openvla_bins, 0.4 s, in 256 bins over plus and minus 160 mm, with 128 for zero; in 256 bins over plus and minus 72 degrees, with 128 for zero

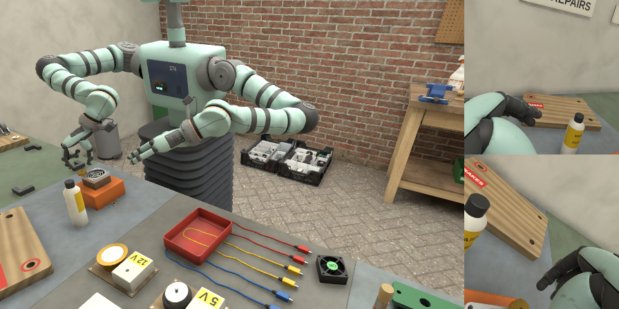R -456 28 837, -3 89 46, -88 20 -44, 23, tips 13 15 104, 13 64 105, 5 36 62. L -220 -9 724, -72 31 62, 50 -38 78, 81, tips 13 10 103, 18 -89 104, 3 -89 105. Base. Camera 544, 3 -89 -45

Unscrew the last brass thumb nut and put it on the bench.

127 128 129 128 128 128 67 128 129 128 128 127 128 128 128 128 127 127 128 128 128 128 255 128 128 128 128 128 128 128 128 128 128 128 128
